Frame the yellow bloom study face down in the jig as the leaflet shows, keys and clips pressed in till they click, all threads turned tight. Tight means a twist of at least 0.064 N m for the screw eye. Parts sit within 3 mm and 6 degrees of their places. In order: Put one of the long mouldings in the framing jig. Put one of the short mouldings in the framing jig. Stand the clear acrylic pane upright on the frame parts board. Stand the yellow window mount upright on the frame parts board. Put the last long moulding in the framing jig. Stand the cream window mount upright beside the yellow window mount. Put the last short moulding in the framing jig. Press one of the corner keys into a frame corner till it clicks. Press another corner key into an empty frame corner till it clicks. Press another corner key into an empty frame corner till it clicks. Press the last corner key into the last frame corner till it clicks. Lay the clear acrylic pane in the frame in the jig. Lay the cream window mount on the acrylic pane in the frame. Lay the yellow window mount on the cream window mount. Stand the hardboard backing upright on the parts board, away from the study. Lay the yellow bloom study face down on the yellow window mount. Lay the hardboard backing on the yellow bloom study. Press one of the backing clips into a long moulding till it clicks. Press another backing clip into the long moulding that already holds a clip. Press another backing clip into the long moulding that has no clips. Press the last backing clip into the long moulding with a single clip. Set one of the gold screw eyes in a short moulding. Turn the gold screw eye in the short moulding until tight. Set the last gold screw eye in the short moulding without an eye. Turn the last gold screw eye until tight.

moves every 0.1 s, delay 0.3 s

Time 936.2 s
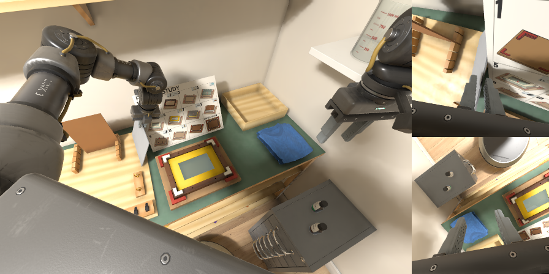C552 R575580309500600500400500492051e617494266 L425654384457590509583535542015e419551349 E520552

hold
L500500500500500500486
hold
hold
hold
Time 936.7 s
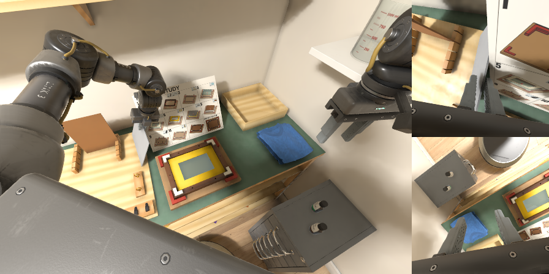C552 R575580309500600500400500492051e617494266 L424656384457590509583535542015e419553349 E520552

L501500500
L497497498
L494494497
L492490497
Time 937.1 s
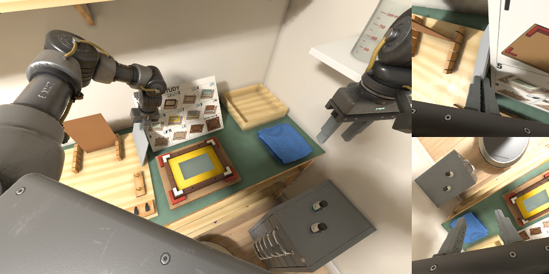C552 R575580310500600500400500492051e617494266 L423656384457590508583536542003e419554349 E520552

L494487497
L497490498
L500495499
hold
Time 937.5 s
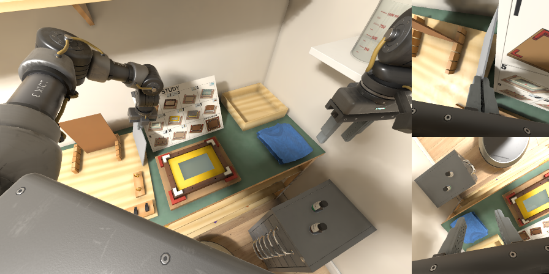C552 R575580309500600500400500492051e617494266 L422654383458590509584535542002e416551348 E520552

hold
hold
L500495499e501493500
L500489499
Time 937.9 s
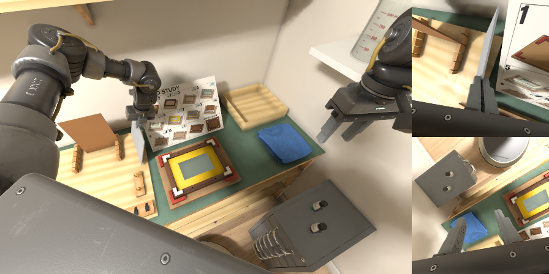C552 R575580310500600500400500492051e617494266 L421651382458590509583535542002e414550348 E520552

L502481499
L503476495
L506474485
L510475473
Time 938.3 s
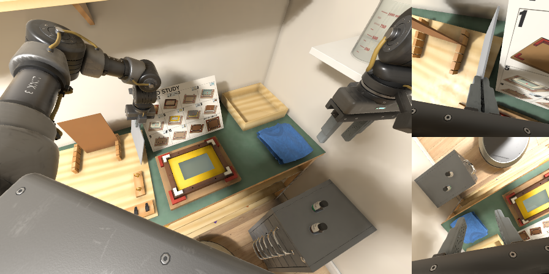C552 R575580309500600500400500492051e617493266 L421649382458590509584535542002e415547348 E520552

L515477461e500476497
L520478453499501501500e511469499
L524474456499504501500e517465499
L527468467499508500500e521462497
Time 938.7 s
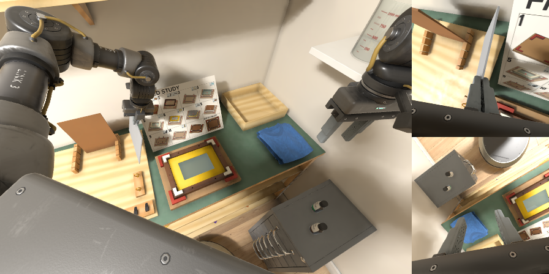C552 R575580309500600500400500492051e617493266 L423639377458590509584535542002e412541346 E520552

L529467481499515500500e524461495
L532470491500522500500e525466495
L534481496500529500500e522480498
L536491498500534500500e521489500
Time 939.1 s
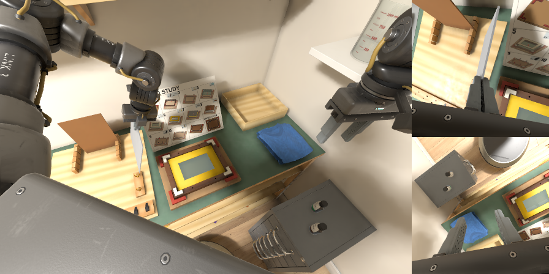C552 R575580310500600500400500492051e617494266 L432629361458590512586535538002e417528345 E520552

L537498498500536500500
L538500498500537500500
L538500497500536499500
L538500496501537499500
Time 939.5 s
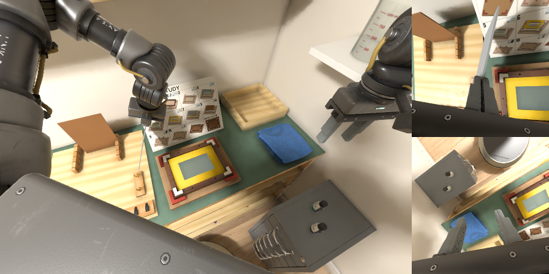C552 R575580310500600500400500492051e617494266 L446621358465590527594535503002e426518344 E520552

L538499496501537499500
L538501495500536499500
L536507495500533499500
L535516495500530499500
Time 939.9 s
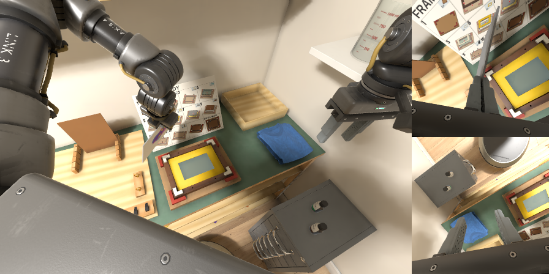C552 R575580309500600500400500492051e617494266 L461620357483590541583535456002e431518345 E520552

L531529496500524499500
L526540496500518499500
L519545497500512499500
L513541498500507499500
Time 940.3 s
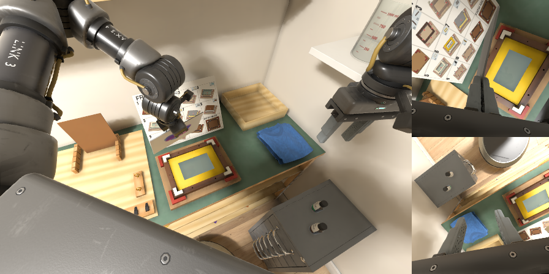C552 R575580310500600500400500492051e617494266 L476623355505590544554535423002e431524347 E520552

L506527498
L501511499500501500500
hold
hold
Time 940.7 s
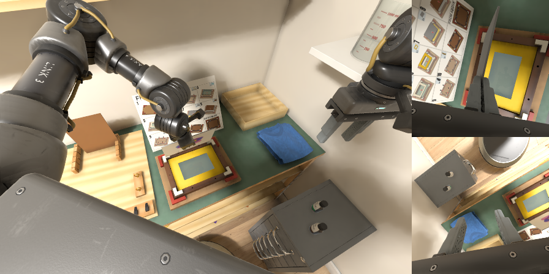C552 R575580309500600500400500492051e617493266 L485639354514590542538534414002e432541350 E520552

hold
L500501500
L500503501500499500500
L501505501
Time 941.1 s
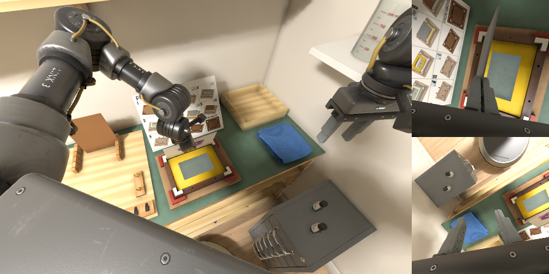C552 R575580310500600500400500492051e617494266 L485642354514590542537534414002e432543351 E520552

L501505501
L500506500
L498504500e494509500
L497502499e492511501
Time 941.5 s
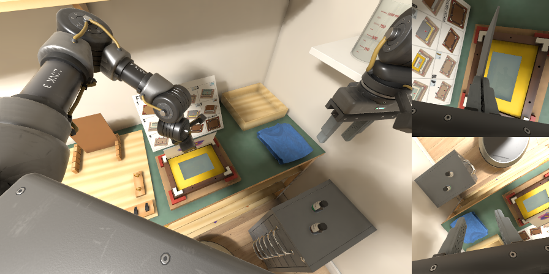C552 R575580309500600500400500492051e617494266 L485643354514590542538534414002e433544351 E520552

L498501500e495507501
L500502501499499502500e504504501
L502503503498499503500e509500502
L502504502499499503500
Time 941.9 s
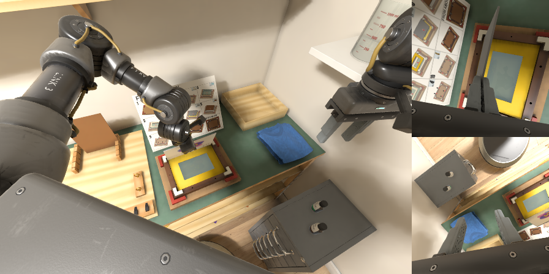C552 R575580309500600500400500492051e617494266 L485645354514590542538534414002e431548351 E520552

L501504502
L500505501
L500505501
L500500500
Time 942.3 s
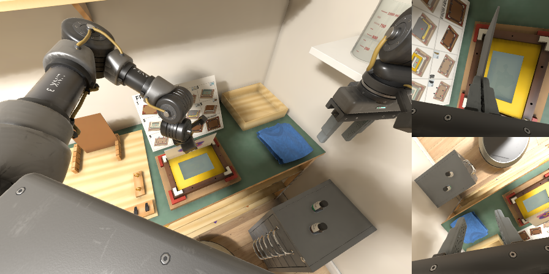C552 R575580310500600500400500492051e617493266 L486647355511591541538534414002e433549351 E520552

L500500501
hold
hold
hold
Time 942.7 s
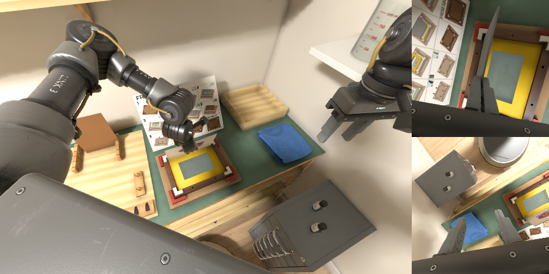C552 R575580310500600500400500492051e617494266 L486647355511590541538535414002e434549352 E520552

hold
L500500500500500500540
L500500501500500500540
L500500501500500500540
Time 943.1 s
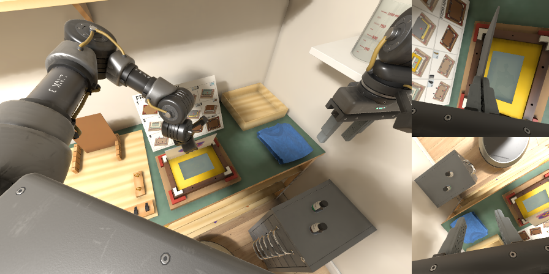C552 R575580310500600500400500492051e617493266 L486647355511591541538534414002e433549351 E520552

L500500501500500500537
L500500500
hold
hold
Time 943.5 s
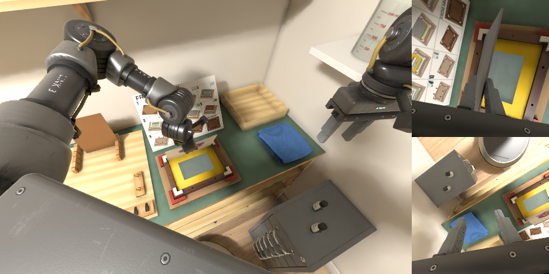C552 R575580309500600500400500492051e617493266 L486647355511591541538534414022e433549351 E520552

L501502497
L503505493
L506511486
L509517479
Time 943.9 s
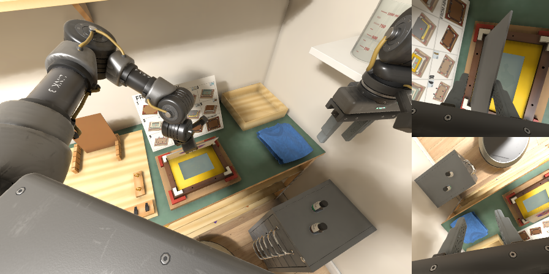C552 R575580309500600500400500492051e617493266 L486647356511591541538534414042e433549351 E520552

L511524474
L511528474
L511531476
L509533478
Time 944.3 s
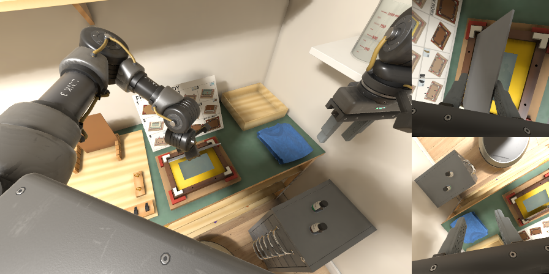C552 R575580309500600500400500492051e617493266 L489652349512591541538534414045e439553352 E520552

L507534482
L506533486e507536492
L505528489e501533492
L503521491e499525493
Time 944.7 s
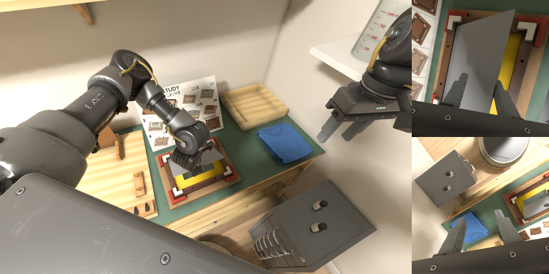C552 R575580309500600500400500492051e617493266 L493665340511591541538534414045e450565350 E520552

L503513493
L503506493
L504502492
L504500492
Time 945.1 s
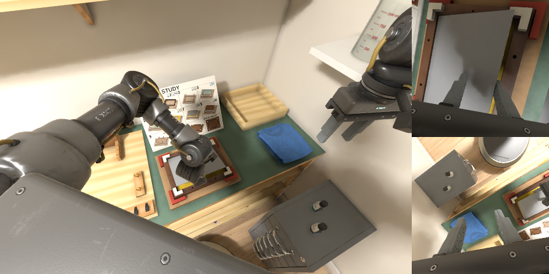C552 R575580309500600500400500492051e617494266 L495676335511591541538534414045e452578347 E520552

L502500494
hold
L500500499
hold
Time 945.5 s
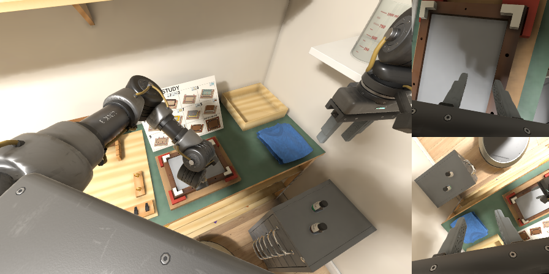C552 R575580309500600500400500492051e617494266 L496677333511591541538534414045e454580346 E520552

hold
L499495501
L497489502
L490479508
L481470514499500500500
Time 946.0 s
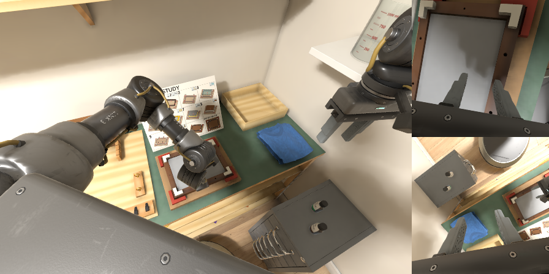C552 R575580309500600500400500492051e617494266 L496677332511591541538534414045e455581346 E520552

L472463521
L466460524498500499475
L464458526
L463457527499500499500
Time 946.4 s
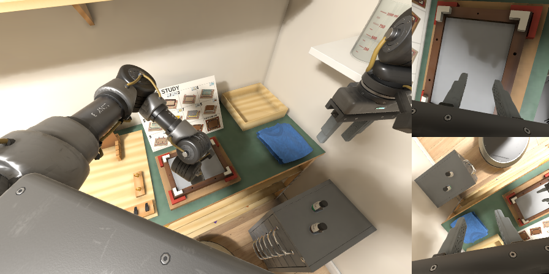C552 R575580310500600500400500492051e617494266 L491667336511591540538533414045e450574348 E520552

L464458527499500499500
L464458527498500499500
L464458527e438465478
L463459527499501500500
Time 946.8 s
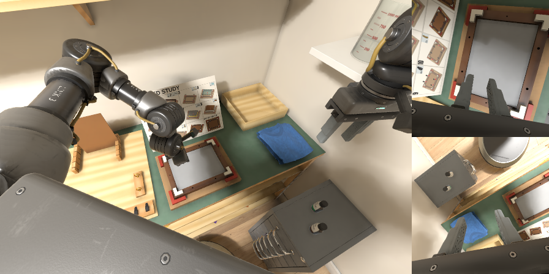C552 R575580309500600500400500492051e617494266 L476650347513591539538531413020e426558350 E520552

L462461526498501499500
L460466525
L455475524497500498500
L450486522495500498500
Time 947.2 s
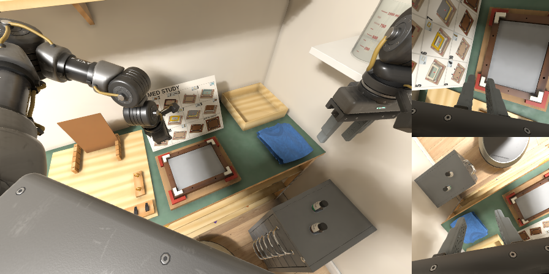C552 R575580309500600500400500492051e617493266 L462633358514592537538529412020e400544342 E520552

L444494521494501497500
L443498520494501497500e465508465
L442500520494501497500e473506470
L443500519495501497500e479505475
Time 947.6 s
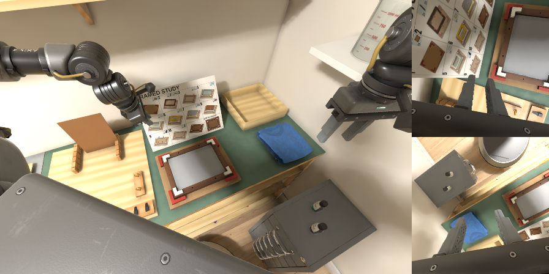C552 R575580310500600500400500492051e617493266 L443624367517593531538523410020e378542327 E520552

L443500519495501497500
L442500518494501497500
L441501515494501497500
L441502509495501498500
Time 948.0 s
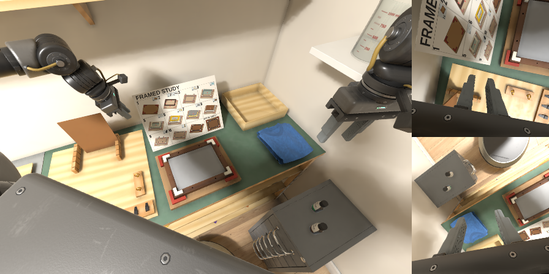C552 R575580309500600500400500492051e617493266 L419624375522595523537514408020e366545314 E520552

L440503503497501499500
L440504498497501499500
L439505495
L441506494498500500500
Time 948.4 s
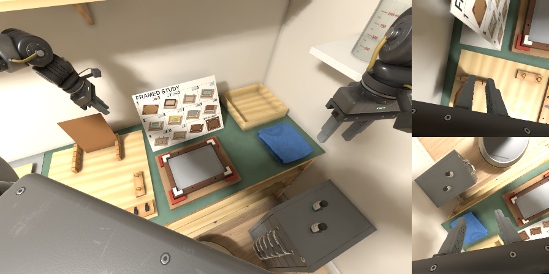C552 R575580309500600500400500492051e617493266 L395624380527595516536505407020e364547310 E520552

L450510495498500500500
L462513497498501500500
L479510498
L492504499
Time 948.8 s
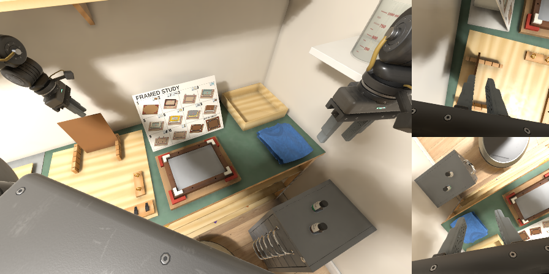C552 R575580310500600500400500492051e617493266 L371627378529595513536502407020e363548310 E520552

hold
hold
hold
hold
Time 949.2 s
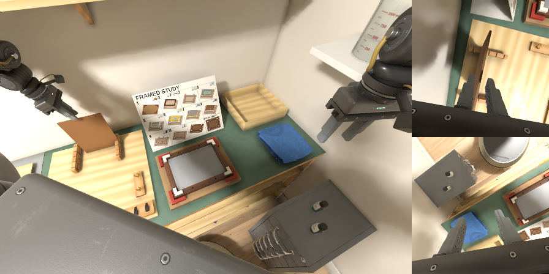C552 R575580309500600500400500492051e617493265 L363630377529595511535500406020e365549313 E520552

hold
L501500501
L501500501
hold
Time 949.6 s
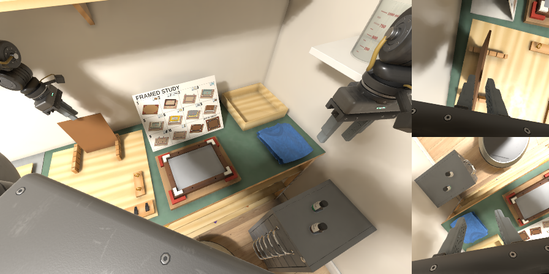C552 R575580309500600500400500492051e617493266 L363630377528595511535500406020e365549313 E520552

hold
hold
L501507499500499500500
L502514499499499499500e501502502
L503517500
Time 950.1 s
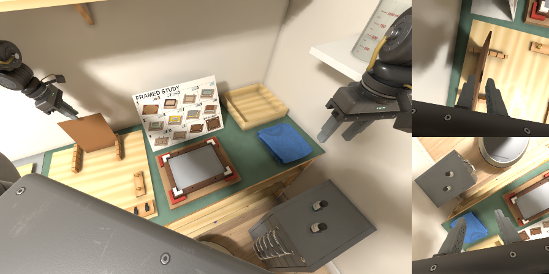C552 R575580309500600500400500492051e617493266 L364630378528595511535500406020e366549314 E520552

L504515502500500500500
L503510501
L502504500
hold
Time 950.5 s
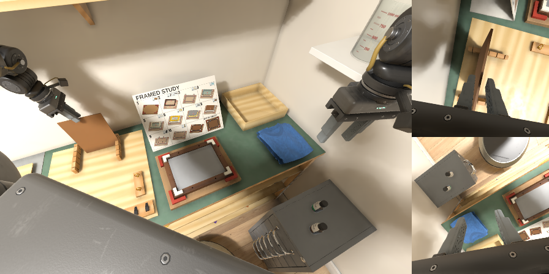C552 R575580310500600500400500492051e617493266 L364634378529595510536499407020e366549315 E520552

L500499499500500500480
hold
hold
hold
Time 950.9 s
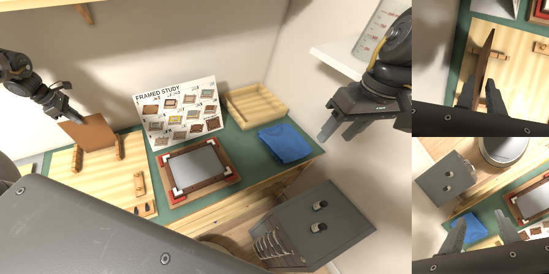C552 R575580309500600500400500492051e617493266 L365637378529595511536500407020e366550314 E520552

L500500500
hold
hold
hold
hold
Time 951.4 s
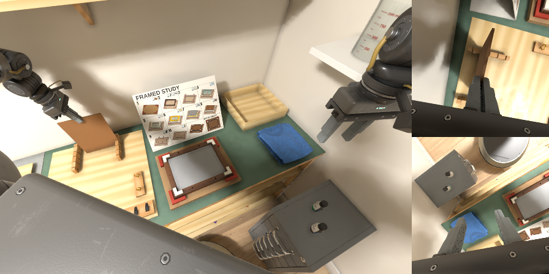C552 R575580309500600500400500492051e617493266 L365637378529595511536500407004e366550314 E520552

L500500499
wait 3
L500495500
L500489500
L501480500
L504473499
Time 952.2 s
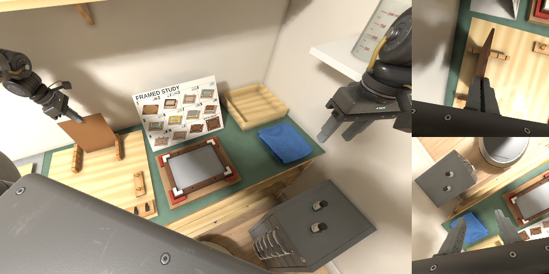C552 R575580309500600500400500492051e617493266 L365637378529595511536500407004e366550314 E520552

L512470494500498500500
L522473487500497500500
L535479477499494499500
L546483469498491499500
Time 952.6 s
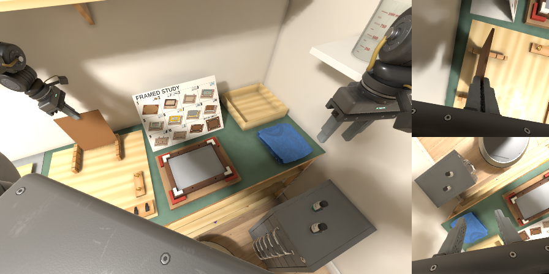C552 R575580309500600500400500492051e617493265 L365630378529595511536500407004e366548313 E520552

L552486465497490498500
L554487464497489498500
L556488464498489498500
L557488465497487498500
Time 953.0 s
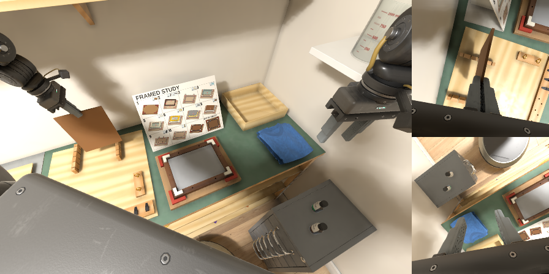C552 R575580309500600500400500492051e617493266 L378621370527595512544499410004e358549301 E520552

L559490469496483497500
L561493474495477496500
L564497481495471495500
L565499486495467494500e516483531
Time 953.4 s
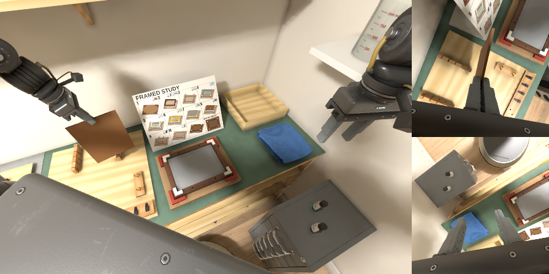C552 R575580309500600500400500492051e617493266 L400616356526595514558496418004e354552293 E520552

L566500487494464493500e524476541
L564500488495465492500e531473546
L545500491497475494500
L526500494498486496500
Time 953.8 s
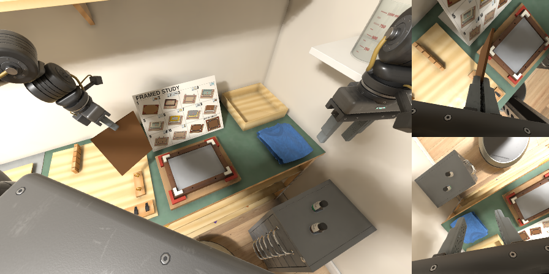C552 R575580310500600500400500492051e617494266 L424615348526595519583488446004e358548301 E520552

L513500497499493498500
L510500497499495498500
L510500498499495498500
L511500498499494499500
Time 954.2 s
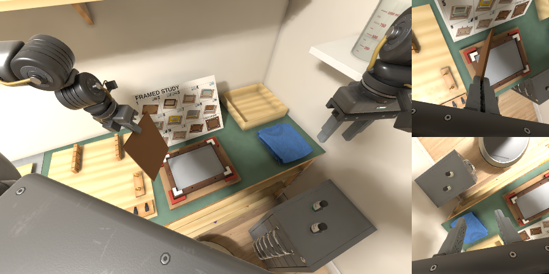C552 R575580309500600500400500492051e616493265 L443614344525594524596479480004e366540314 E520552

L511500499500494499500
L511499498500495499500
L510499498499495499500
L511500498499495499500e514488512
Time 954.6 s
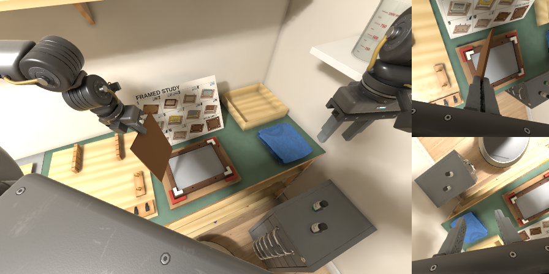C552 R575580309500600500400500492051e617493266 L447614343526593525596477487004e371538319 E520552

L516502496499496498500e523470513
L514501497500495498500e530447509
L518499501500489498500e546442514
L535501506500482498500e565464531
